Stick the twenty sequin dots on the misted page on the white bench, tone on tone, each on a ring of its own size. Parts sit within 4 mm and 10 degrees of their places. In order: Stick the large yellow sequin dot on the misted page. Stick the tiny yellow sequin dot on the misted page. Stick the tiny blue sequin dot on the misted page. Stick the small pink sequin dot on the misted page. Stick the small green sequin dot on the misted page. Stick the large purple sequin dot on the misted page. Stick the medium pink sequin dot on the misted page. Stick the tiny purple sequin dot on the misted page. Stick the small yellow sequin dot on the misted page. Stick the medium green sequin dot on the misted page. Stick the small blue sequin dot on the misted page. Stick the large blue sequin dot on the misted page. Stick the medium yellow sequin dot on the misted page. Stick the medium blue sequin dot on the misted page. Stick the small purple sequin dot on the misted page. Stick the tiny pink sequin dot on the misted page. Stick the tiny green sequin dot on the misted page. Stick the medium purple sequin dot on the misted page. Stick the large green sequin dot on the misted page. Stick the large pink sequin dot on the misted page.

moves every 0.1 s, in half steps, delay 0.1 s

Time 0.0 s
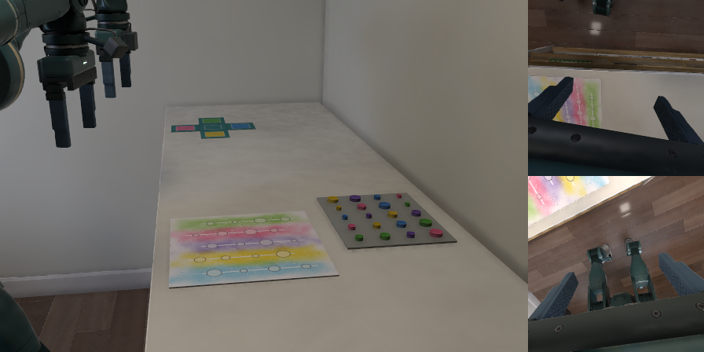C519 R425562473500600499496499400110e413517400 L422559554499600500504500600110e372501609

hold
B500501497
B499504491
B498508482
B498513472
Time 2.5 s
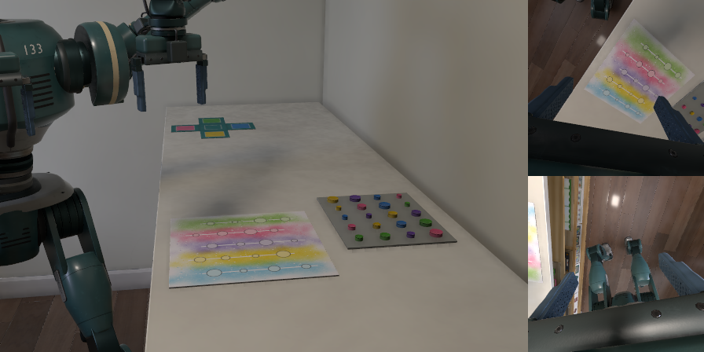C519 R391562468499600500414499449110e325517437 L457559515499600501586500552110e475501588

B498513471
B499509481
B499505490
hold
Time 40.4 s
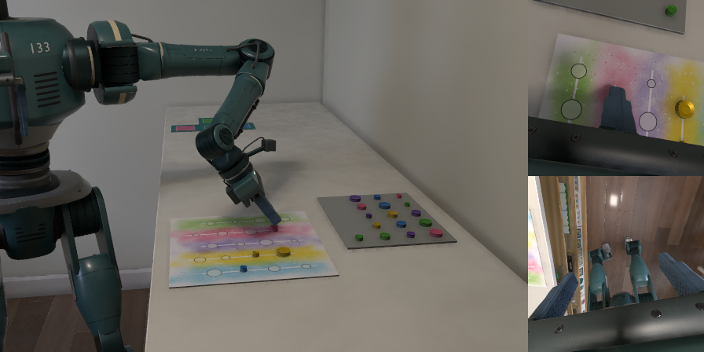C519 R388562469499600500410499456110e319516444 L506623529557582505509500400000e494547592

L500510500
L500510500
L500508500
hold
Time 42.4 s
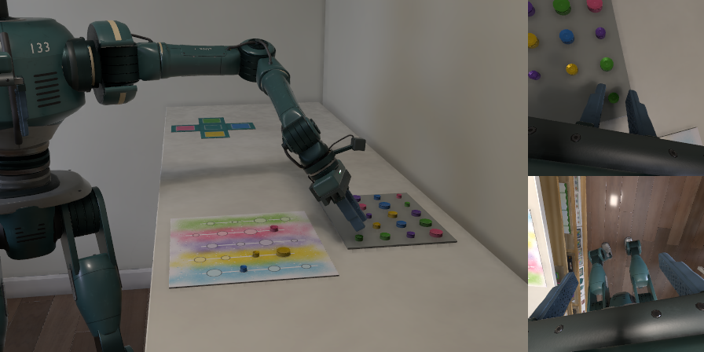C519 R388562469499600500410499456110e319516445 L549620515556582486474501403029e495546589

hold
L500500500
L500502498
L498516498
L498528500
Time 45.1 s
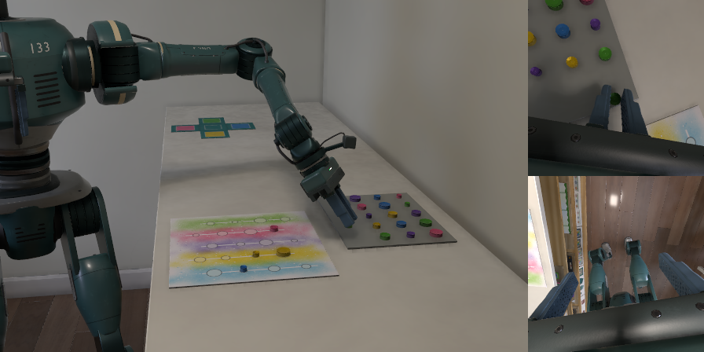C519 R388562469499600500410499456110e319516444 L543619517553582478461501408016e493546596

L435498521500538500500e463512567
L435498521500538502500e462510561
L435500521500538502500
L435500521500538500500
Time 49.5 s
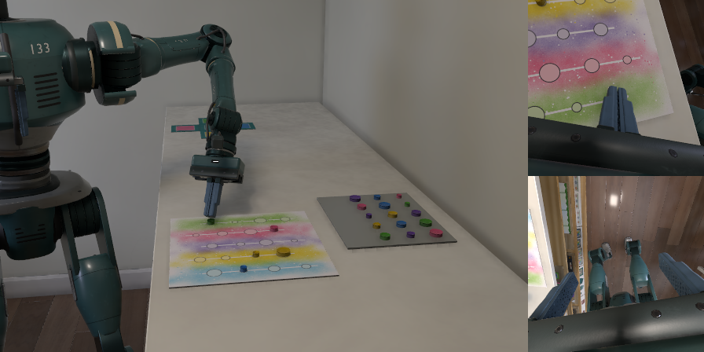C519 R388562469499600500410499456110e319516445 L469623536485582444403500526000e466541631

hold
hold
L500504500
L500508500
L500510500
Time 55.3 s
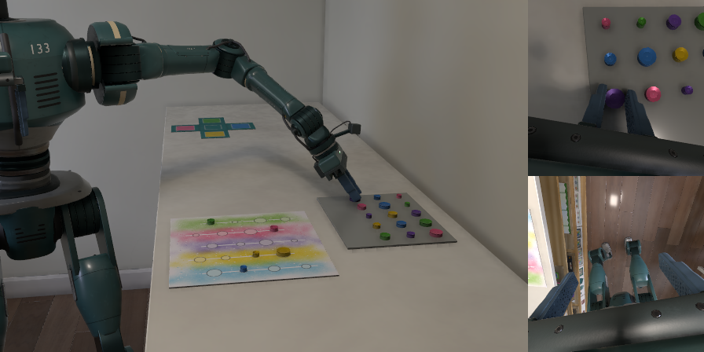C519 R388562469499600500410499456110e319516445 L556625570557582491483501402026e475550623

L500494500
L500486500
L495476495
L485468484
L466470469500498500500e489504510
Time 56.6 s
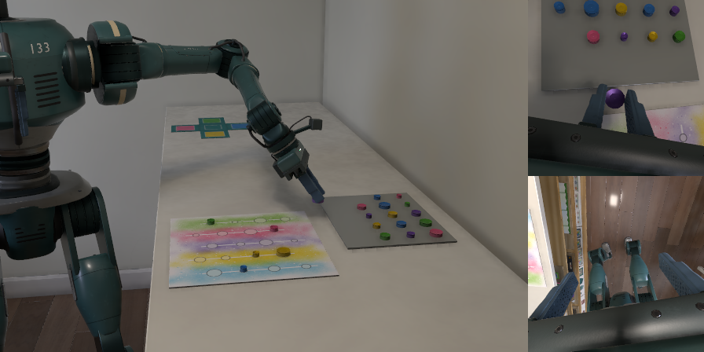C519 R388562469499600500410499456110e319516445 L529617545557582492486500401026e479549619

L422502424500496500500
L420504424
L420506424
L425508429498498502500
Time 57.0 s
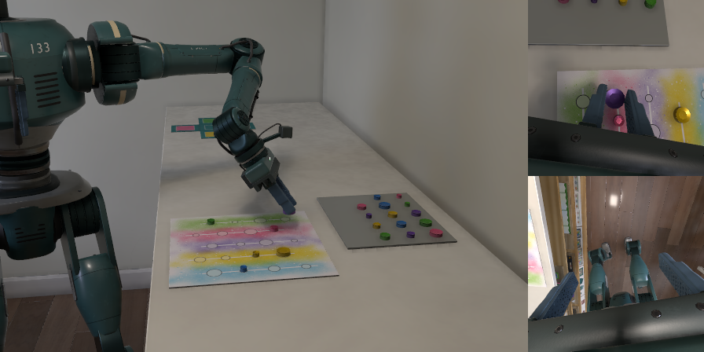C519 R388562469499600500410499456110e319516445 L512617530557582494489500401026e490547603

L432508434498496502500
L445508448e525494409
L461510462500498500500
L480506479
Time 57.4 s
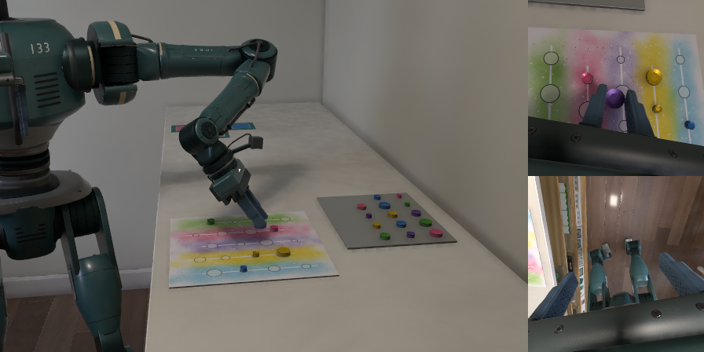C519 R388562469499600500410499456110e319516445 L498619517557582495491500400026e497546582

L490504491
hold
hold
hold
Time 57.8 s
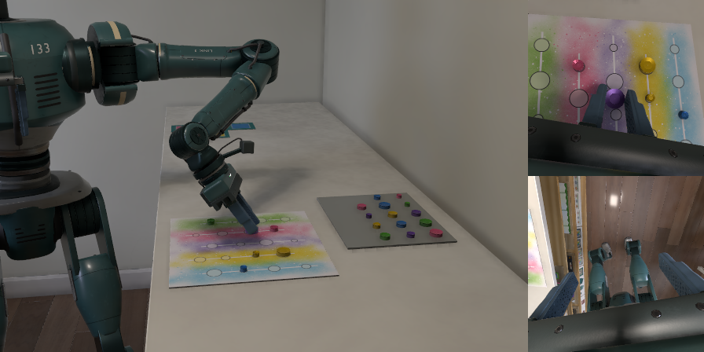C519 R388562469499600500410499455110e319516445 L495620514557582495491500400026e498546577

L524512500
L545522501
L541524501
L520518501
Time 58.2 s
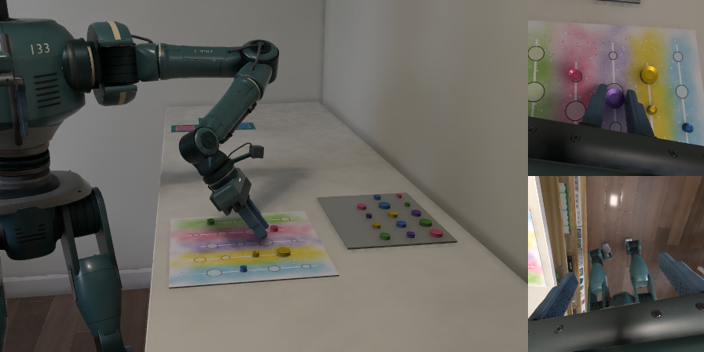C519 R388562469499600500410499456110e319516445 L499623514557582495491500400026e497546578

L508514501
L502514500500500500510
L500510500500500500508
hold
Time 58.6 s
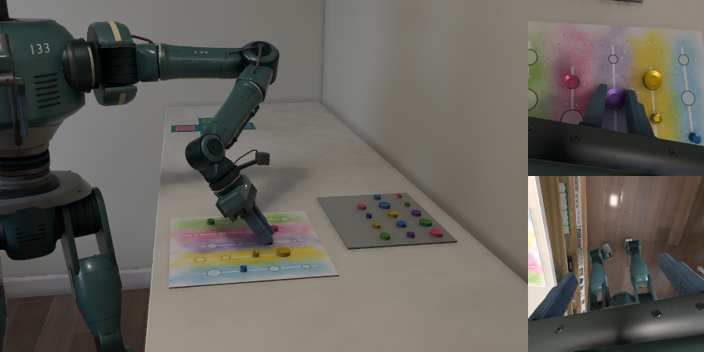C519 R388562469499600500410499456110e319516445 L502626514557582495491500400026e497547578

hold
hold
hold
hold
hold
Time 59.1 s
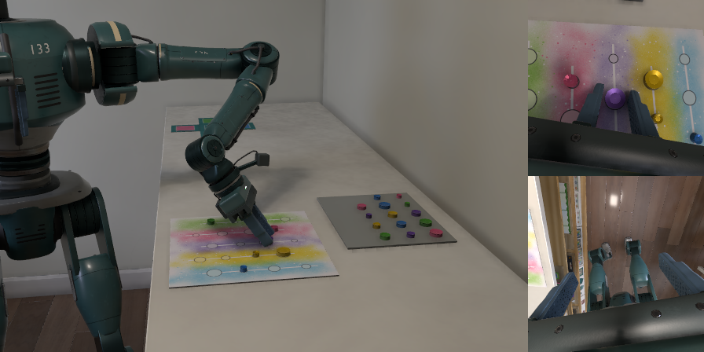C519 R388562469499600500410499456110e319516445 L502627514557582495491500400034e497547578

L500498500
L500488500
L500478500
L500482500
hold
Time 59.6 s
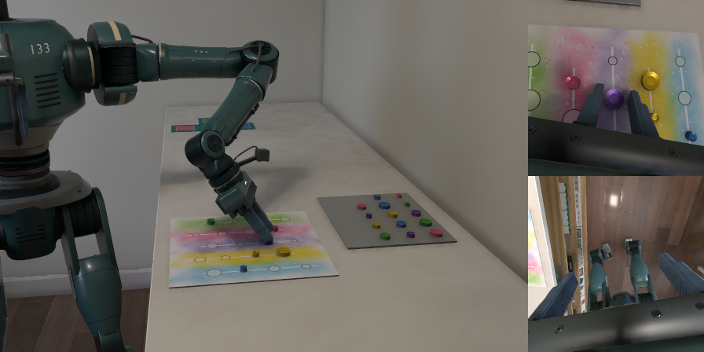C519 R388562469499600500410499456110e319516445 L502624514557582495491500400034e497547579

hold
L500500500500500500467
hold
hold
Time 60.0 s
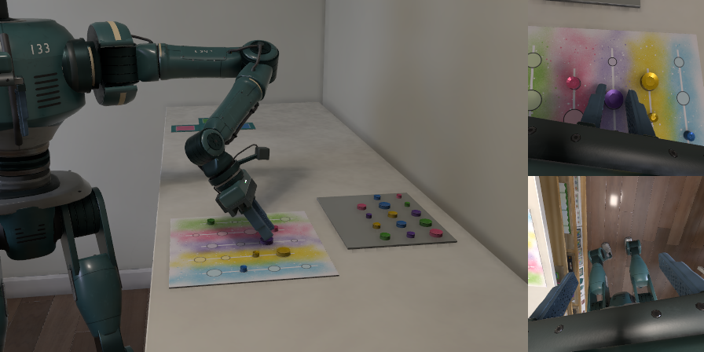C519 R388562469499600500410499456110e319516445 L502623514557582495491500400023e497546580

hold
hold
hold
hold
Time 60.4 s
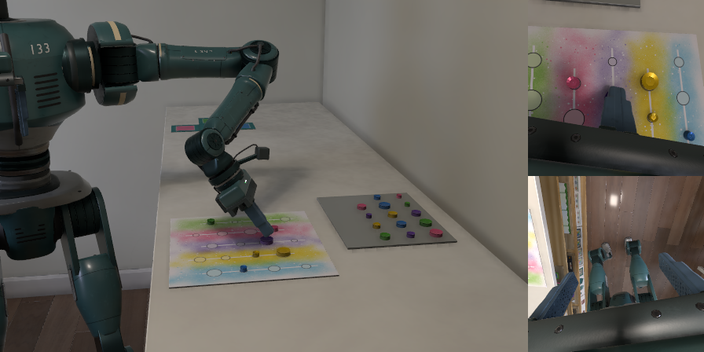C519 R388562469499600500410499456110e319516445 L502623514557582495491500400000e497546580

L500504500
L500508500
L500512500
L500510500
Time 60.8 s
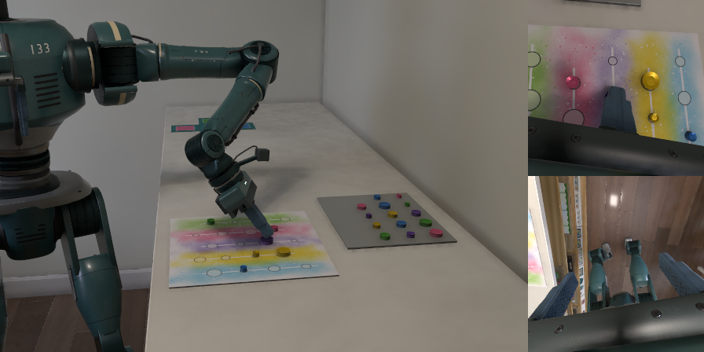C519 R388562469499600500410499456110e319516445 L502624514557582495491500400000e497547579

L500508500
hold
L500498500
L502484502
L512472508
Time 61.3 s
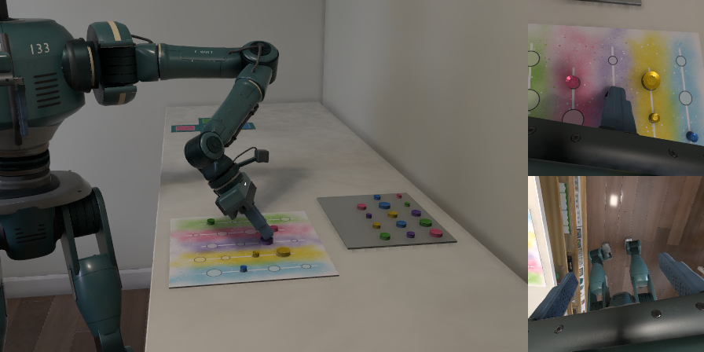C519 R388562469499600500410499456110e319516445 L502625514557582495491500400000e497547579

L524468520500502500534
L544474535500504500500
L561484549500506500500
L575492560500506500500
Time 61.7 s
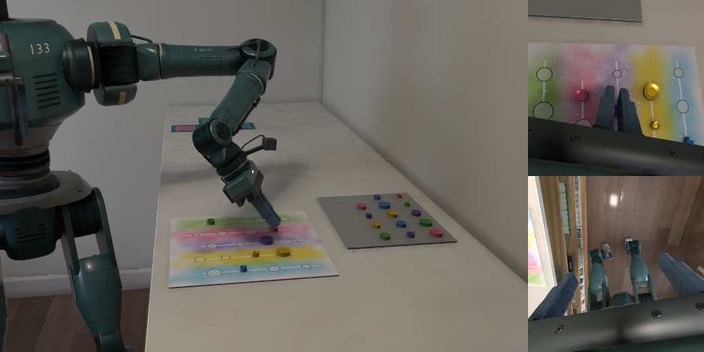C519 R388562469499600500410499456110e319516445 L507619518557582494490500401011e495546588

L582494565500508500500
L584494567500508500500e457512580
L582498567500508500500e460514565
L582500565500508498500e464514553
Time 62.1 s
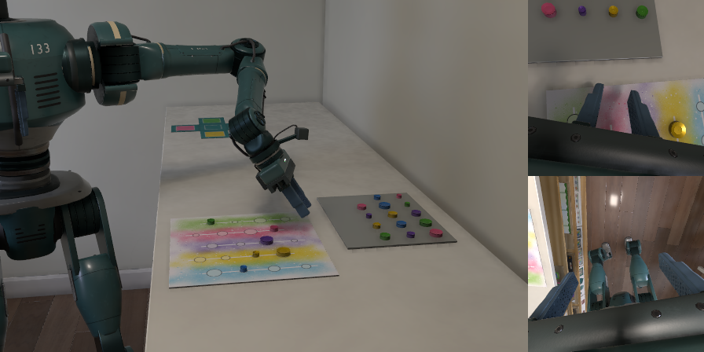C519 R388562469499600500410499456110e319517445 L524617531556582491484500401034e488548607

L584500567502508498500e469508544
L582502567500508500500e475510531
L582504565500506500500
L575506560500506498500
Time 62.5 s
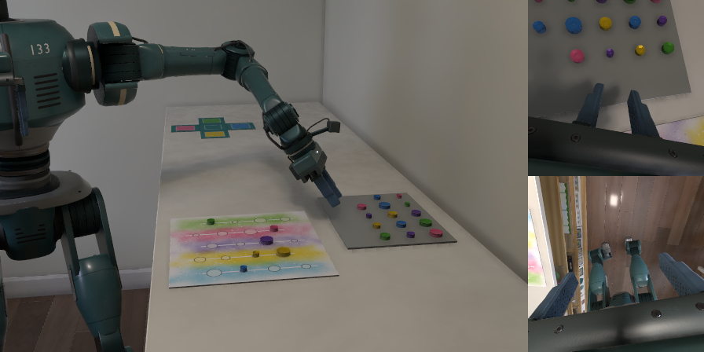C519 R388562469499600500410499455110e319516445 L542618544556582488479500402034e481550616

L565508552500506498500
L549508538500506500500
L531510525
L516506511
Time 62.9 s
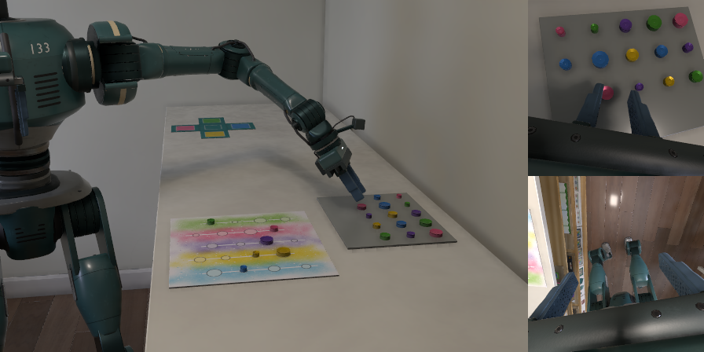C519 R388562469499600500410499456110e319516445 L556619555555582485474500403034e480550618

hold
hold
L498500500
L498502500
L498514500
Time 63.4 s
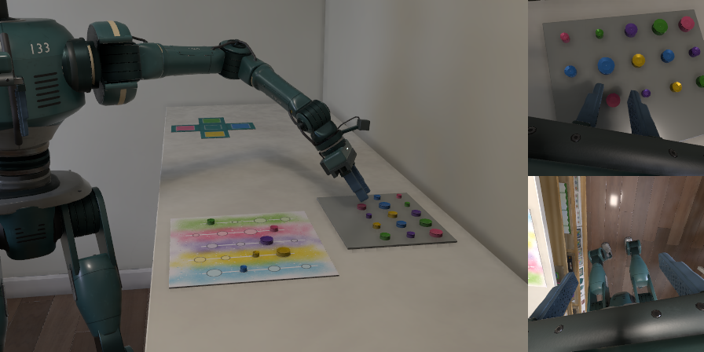C519 R388562469499600500410499456110e319516445 L558620556555582485474500403034e480549618

L498526498
L500526500
L500518500
L500508500
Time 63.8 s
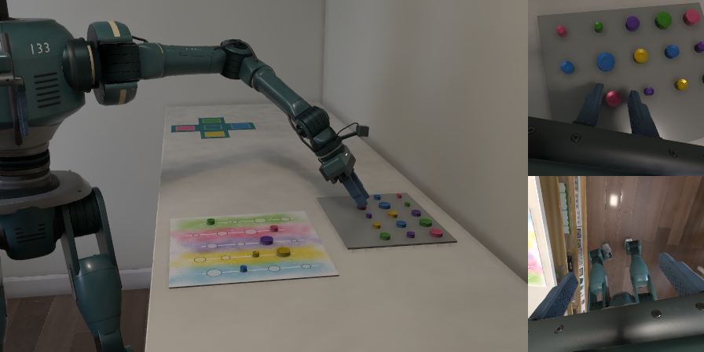C519 R388562469499600500410499456110e319516445 L557624556555582485474500403034e481549616

hold
hold
L500500500500500500495
L500502500
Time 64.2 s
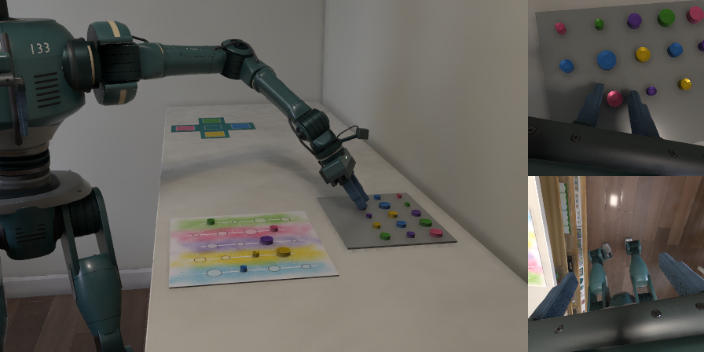C519 R388562469499600500410499456110e319516445 L558625556555582485474500403034e481549616

hold
hold
L500500500500500500486
hold
